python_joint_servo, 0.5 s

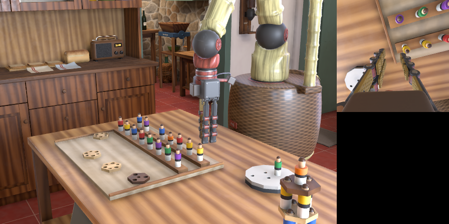R joints -40 25 30 81 0 43 40, 507 404 126, 0 0 -100, 0 -100 0, 34. Torso joints 268. Base. Camera 982 1478 537, -30 -91 -28, -95 32 -2
arm.servo_j([-0.700, 0.436, 0.521, 1.420, 0.006, 0.758, 0.699])
arm.gripper.move(0.034)
torso.move(0.268)
base.move(0.000, 0.000, 0.000)

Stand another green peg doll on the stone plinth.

arm.servo_j([-0.529, 0.521, 0.491, 1.328, 0.005, 0.796, 0.528])
